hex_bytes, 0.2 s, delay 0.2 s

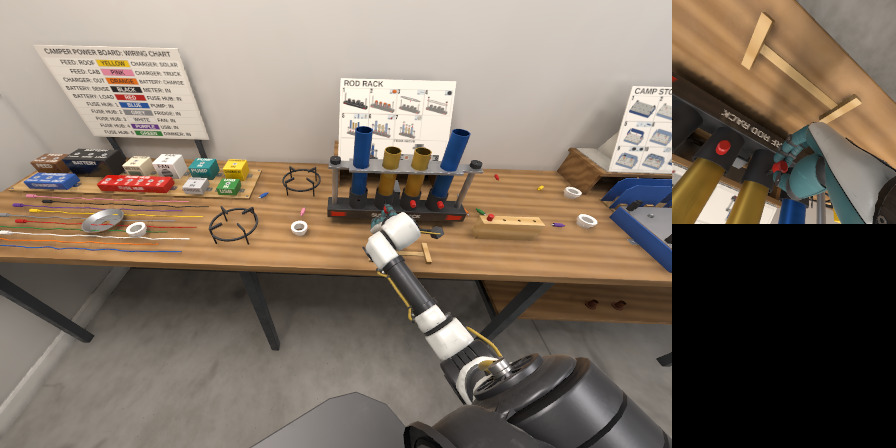R 172 534 614, 3 0 100, -9 100 0, 10, tips 14 34 124, 24 58 125, 7 60 125, -10 39 57, -22 42 51. Base. Head -28 42. Camera 649, 1 70 72, 100 -2 0

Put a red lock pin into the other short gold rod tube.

7FB80283F800800800FFF800800800800800800800800800800800800800800800800800800800800
